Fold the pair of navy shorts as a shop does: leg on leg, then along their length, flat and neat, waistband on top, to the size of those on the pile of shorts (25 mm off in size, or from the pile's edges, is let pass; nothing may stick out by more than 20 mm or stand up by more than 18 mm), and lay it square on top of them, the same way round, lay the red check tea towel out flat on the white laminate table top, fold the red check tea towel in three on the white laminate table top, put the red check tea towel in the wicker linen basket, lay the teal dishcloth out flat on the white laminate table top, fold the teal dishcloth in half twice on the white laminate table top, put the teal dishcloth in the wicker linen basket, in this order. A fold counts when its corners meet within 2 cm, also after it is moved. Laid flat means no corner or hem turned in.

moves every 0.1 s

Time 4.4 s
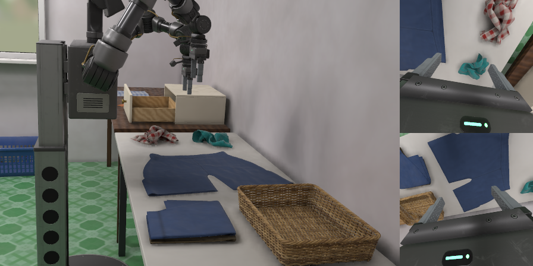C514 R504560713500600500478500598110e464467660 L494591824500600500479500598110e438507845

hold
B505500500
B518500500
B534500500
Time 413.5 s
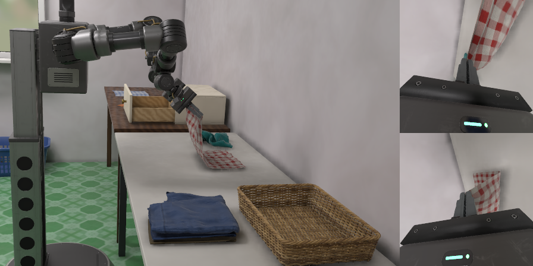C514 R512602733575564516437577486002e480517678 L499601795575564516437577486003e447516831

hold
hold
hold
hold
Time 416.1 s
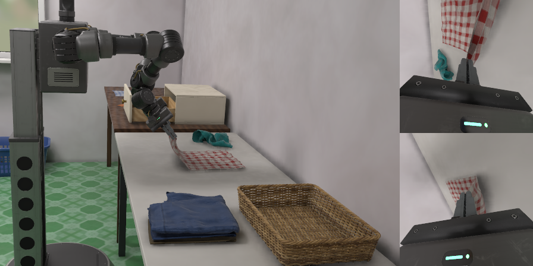C514 R484627729564576511425565488002e477528703 L474628791564577510424564488003e450534828

R480519496499501504500e497517513 L481519497499501504500
R479520496499502504500 L481520497499501504500
R480519496499501503500 L482519497500501503500
R480520497499501503500 L481519498500500503500
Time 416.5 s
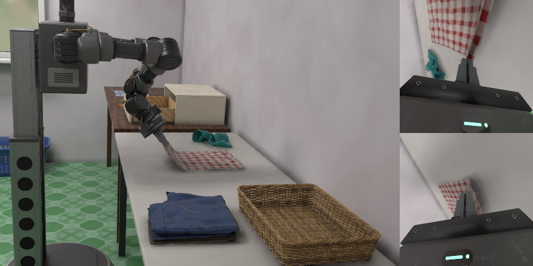C514 R476636728560579509422561488002e475536709 L466637790560580508421561489003e450541826

R480519497499501503500 L481519497500500503500
R481518496499500503500 L482519497500500503500
R481519496500500503500 L483519498500500503500
R482519497500500503500 L483518498499500503500
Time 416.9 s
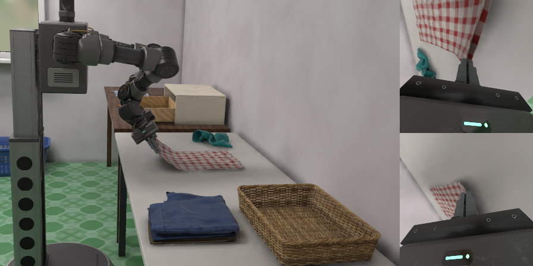C514 R468644726557582509419557489002e473545713 L458645789556582508419557488003e450549824

R482518497499501503500 L483517497e500516494
R482517496499501503500 L483517497500501502500e500515492
R483516496 L484516497500501503500
R484516496500500502500 L485515497500500503500
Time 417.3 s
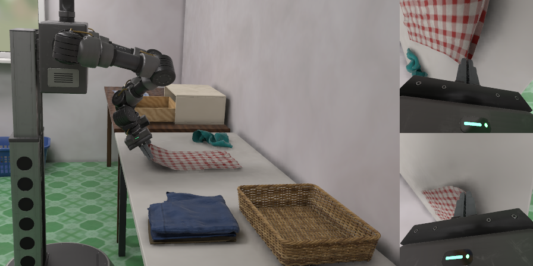C514 R461651725554584508417555489002e469553716 L452651788554584507417555489003e449556821

R485515497499500502500 L485515498
R486514497 L486514498500500501500
R487514497500500501500 L487513497500500501500
R488513497500500501500e492513506 L488511497500500501500
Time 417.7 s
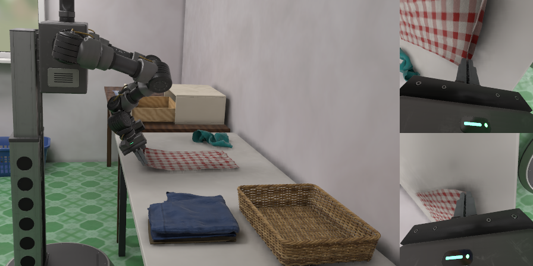C514 R455658724552585507416553488002e466560718 L445658787552585507416553489003e447563819

R489511496e494511506 L489511498
R490510497500500501500e494511503 L490510498500500501500
R491509498e496512500 L492508498
R493507498499500501500 L494506499
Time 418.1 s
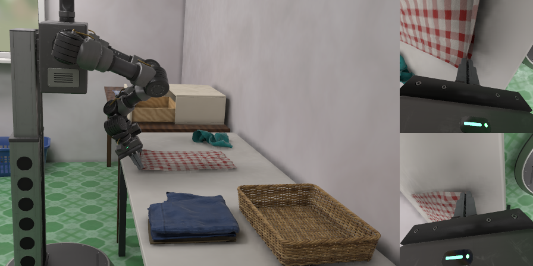C514 R450662723551586507415552488002e463566719 L442662786551586506415552489003e446568816

R496504499 L496504499
hold
hold
L500500501
hold
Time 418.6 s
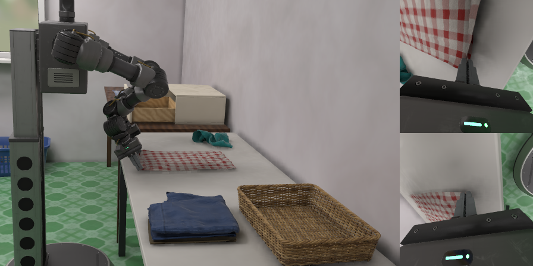C514 R450662723551586507415551488002e463567719 L441662786551586506415552489003e446569816

hold
R500499498500501503510 L500499501500499503510
R500498498499501506515 L500498501500499507515
R499499498498500509500 L500499499499500509500e499488526
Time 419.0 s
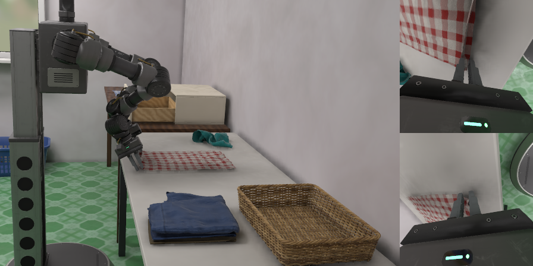C514 R450662723546589506412546488017e466565715 L441662786546589507412546488017e446567819

R497500499498500511508 L498500498498500511510e493495533
R495500500499500512500e520492459 L496500498498500513500e491500534
R493500499499500514500e518499452 L493500498497500514500e489500529
R492501498498500514500e514503452 L491500497497500514500e493498521
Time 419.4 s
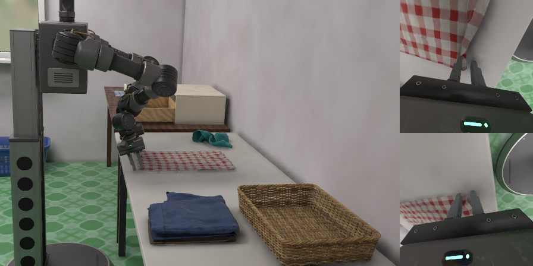C514 R447662722529596503405529487021e474561699 L439662785528596504405528487021e443565831

R491501497498500514500e509506458 L490500497498501513500
R489501497499500513500 L489501497498501513500
R488500498499500512500 L488501497498500512500
R487500498498500511500 L488500498498499511500
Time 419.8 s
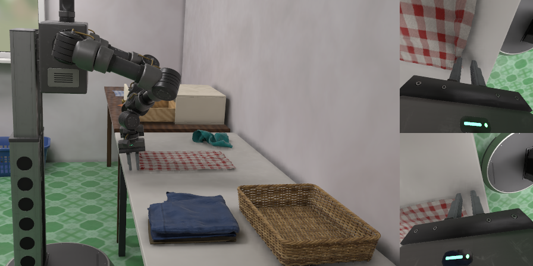C514 R443662721511599501401511487021e476563686 L434663784510599502401510487021e442564835

R487499497498500510503 L488499498498500509503
R490496497499500508500 L490496498499500507500
R493492498500500506507 L492492498499500506507
R497484499 L497484498
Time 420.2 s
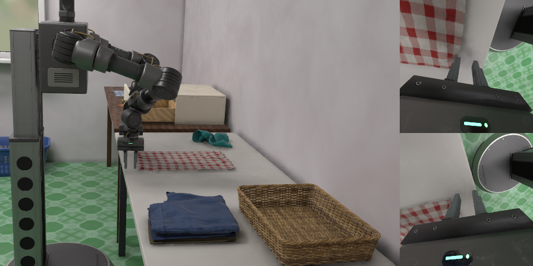C514 R439661720500600500401501487028e477561682 L430661783501600500401501486028e442563836

R501477500500500501505 L501477500500500501505
R504471501 L504471501
R507468501499500500505 L507468502500500500505
R511468502 L511468502
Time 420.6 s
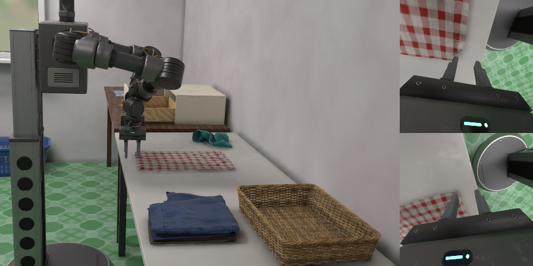C514 R441649720500600500401500487038e480552683 L432649783500600500401500487038e444553837

R513472503e505469500 L512472502
R508483502 L508483501
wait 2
R500500500
L500500500
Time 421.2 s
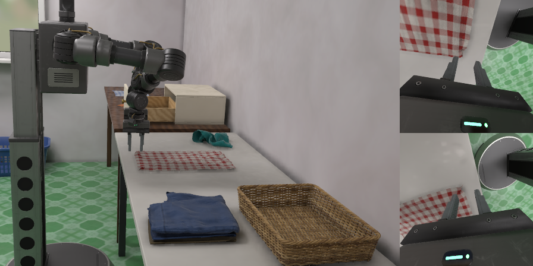C514 R444641721500600499401500487038e481543682 L435641784500600500401500487038e445546838

hold
hold
L501500501
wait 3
R502502501500500500497 L501502501500500500497
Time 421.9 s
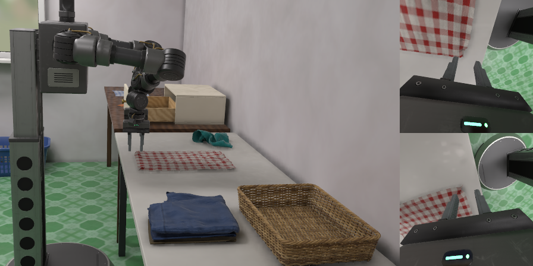C514 R444641721500600499401500487038e481543682 L436642784500600500401500487038e445546838

R505504503500499500494 L503504503500499500500
R509507506 L506508505500499501500
R511509507500498501500 L508510506500498501494
R512512508500498502494 L509513507500498501500
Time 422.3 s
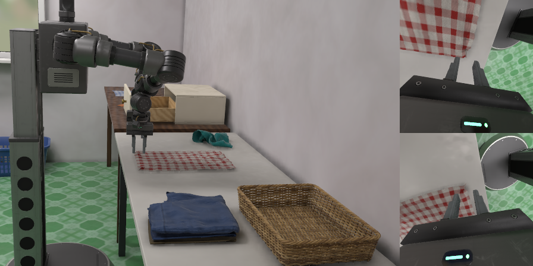C514 R447644723499600499401499485032e481545682 L438644786499600500401499485031e444548840

R513515509500498501500 L509515508500498501494
R512517508500498501494 L508517507500498502500
R511518507500497501500 L507519506499497502494
R509519505500497502494 L505520505499497501500e496511502
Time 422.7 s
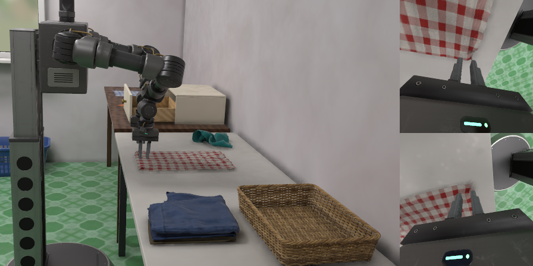C514 R453651727497600499402497482020e480550682 L442652789496600499402496481019e442553842

R506520504500497502500 L504520504500497501494
R503519502500498501495 L502519502
R501518501 L500518500500499500496
R500517500 L500516500
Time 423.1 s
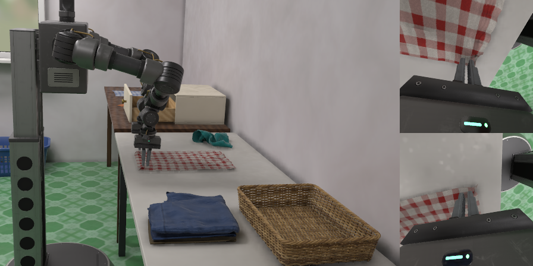C514 R454660728495600499402495479008e479556682 L443661790495600499402495478008e441558842

R499515500 L500514500
R499512500 L500511500
R500508500 L500507499
R499504499 L499503499
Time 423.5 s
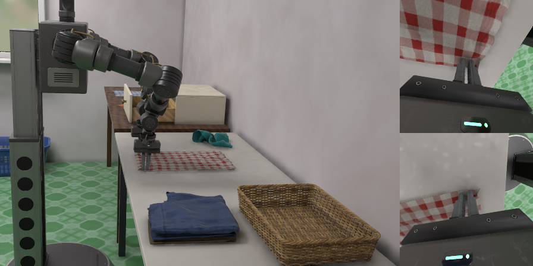C514 R454665728495600499402495479008e478560683 L443665790496600499402496478008e440561841

R498502499500500500507 L497502499500500500506
R497502499 L496502499
R496502499500500501511 L497502499499500501511
R497502499 L497502500
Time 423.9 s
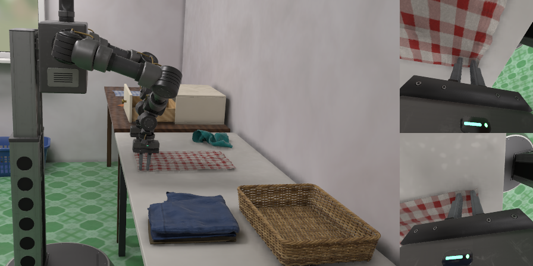C514 R453664728495600499402495479020e477560683 L442665789496600499402496479019e440561841

R497502498500500500505 L497502500500500501506
R496502498 L496502500
R496502498500500500505e500499503 L496502500500500500505
R496502499e500499503 L496502499
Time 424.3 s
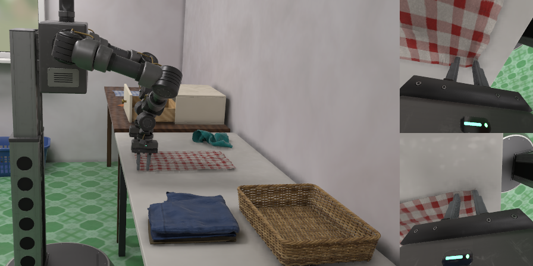C514 R452664727496600499402496478030e477560683 L440664789496600499402496479030e440562841

R497502499500500500505 L496502499500500500505
R496502499 L496502499500500500500
R497502499500500500505 L496502500500500500505
R496502499 L496502500500500500500
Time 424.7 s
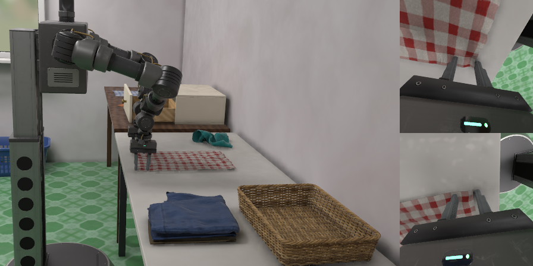C514 R451664727497600500402497478040e477560683 L439665789497600499402497479040e439562841

R496502499500500500505 L496502500500500500505
R496502499 L496502499
R497502499500500501505 L496502499500500501505
R496502498 L496502499
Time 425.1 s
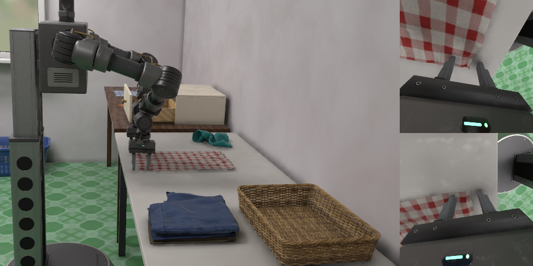C514 R450665727498600500402498478050e477560683 L438665789498600499402498478050e439563841

R496501498 L496502500
R497499499 L497499500
R498495499 L498495500
R499487500 L499488500500500500500
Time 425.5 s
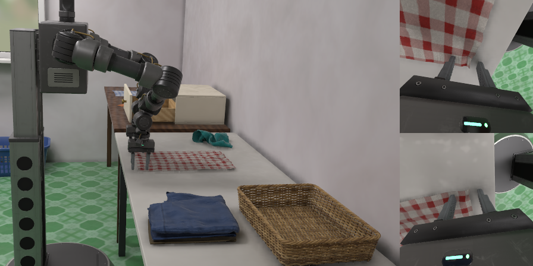C514 R449663726497600500402497478050e477560683 L437663789497600499402497478050e439562841

R500480500 L499480500
R500475500 L500475500
R500474500 L500474500
R500483500 L500483500
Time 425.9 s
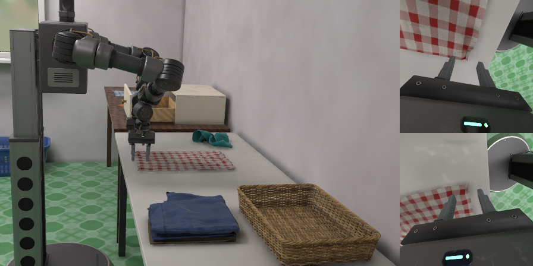C514 R449653727497600500402497478050e479553683 L437653789498600499402498479050e441555843

hold
hold
hold
L499500500
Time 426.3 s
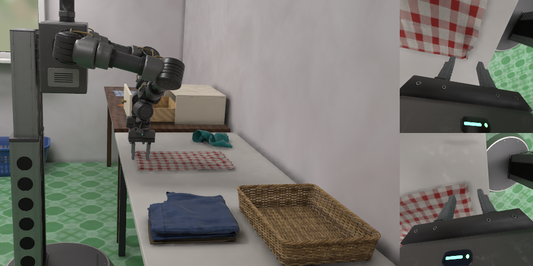C514 R449652726497600500402497478050e479552683 L437653789498600499402498479050e441554843

R498500499 L497500499 B502500500
R496500499500500499500 L496500499 B504500500
R494500499 L495500499 B506500500
R493500499 L493500499 B508500500
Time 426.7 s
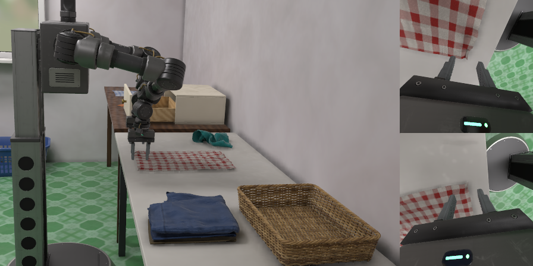C514 R448652726498600500402498478050e481553684 L437652789498600499402498478050e443555843

R491500498 L491500498 B509500500
R490500497 L490500497 B511500500
R488500497 L488501497 B512500500
R487500497e499501507 L486501497 B514500500
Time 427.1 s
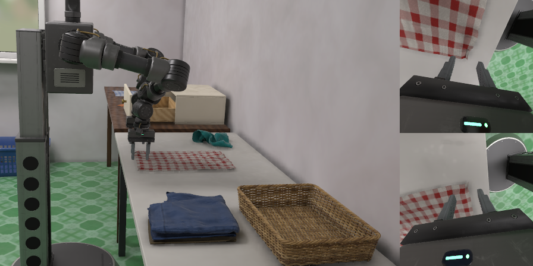C514 R449652726498600500402498478050e485554686 L437652789498600499402498478050e447556843

R486501497 L486500497 B515500500
R485500497 L485500496e503501493 B515500500
R485500496 L485500496 B516500500
R484500496 L484500496 B516500500
